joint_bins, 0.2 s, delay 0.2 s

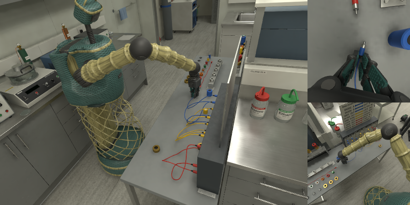R joints 118 10 44 92 -57 -51 0, 777 42 19, 3 3 -100, 85 -52 1, 12. Torso joints 615. Camera 915 -1163 875, -30 74 -60, 95 28 -12

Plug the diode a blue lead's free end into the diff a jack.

134 130 129 130 133 124 128 0 128
